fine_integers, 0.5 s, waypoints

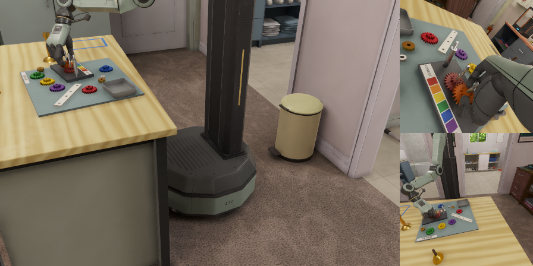R 604 -148 786, -5 5 -100, 70 72 0, 11, tips 22 34 129, 24 76 131, 8 52 78, -14 49 70. Base. Camera 820 1522 1418, -40 -76 -52, -89 45 2
60445,-14803,78636,-11531,-28512,-377,1085,2241,3424,12896,2392,7608,13099,823,5230,7817,-1353,4949,7034,0,0,0

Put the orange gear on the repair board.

60475,-14825,85824,-11534,-28514,-381,0,2309,4319,12527,2540,6614,12692,823,5452,7610,-1356,5214,6766,-9,0,6
